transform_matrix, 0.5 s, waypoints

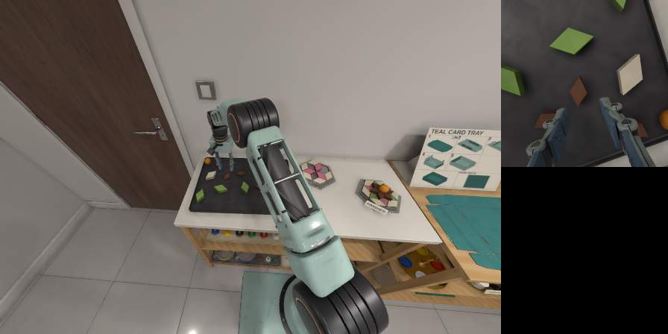R 590 306 80, 0 -1 -100, 12 99 -1, 47. Base. Camera -1 141 714, 68 4 -73, 6 -100 0
matrix: -0.993 0.121 0.004 0.590 0.121 0.993 -0.013 0.306 -0.006 -0.012 -1.000 0.080; gripper: 0.047
base: 0.000 0.000 0.000

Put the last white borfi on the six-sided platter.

matrix: -0.987 0.162 0.008 0.574 0.162 0.987 -0.005 0.388 -0.008 -0.004 -1.000 0.069
